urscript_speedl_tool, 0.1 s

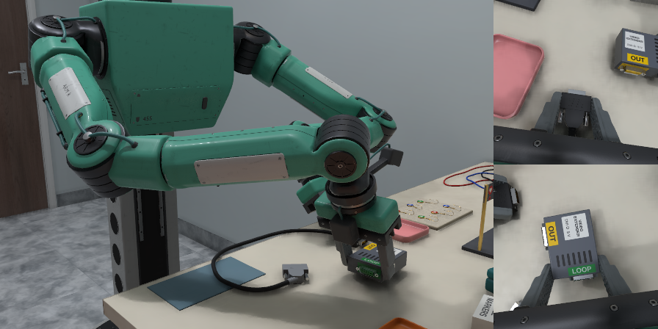R 181 314 670, 27 92 28, 72 0 -69, 59. L 196 329 826, 49 74 -45, -67 0 -74, 39. Camera 346, 0 23 97, 100 1 0

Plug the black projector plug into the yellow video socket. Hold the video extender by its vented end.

speedl(in_tool([0.150, 0.000, 0.037, 0.02, -0.01, -0.05]), a=5) # right
rq_move(140) # right
speedl(in_tool([0.022, 0.007, -0.034, 0.00, 0.00, 0.00]), a=5) # left
rq_move(187) # left
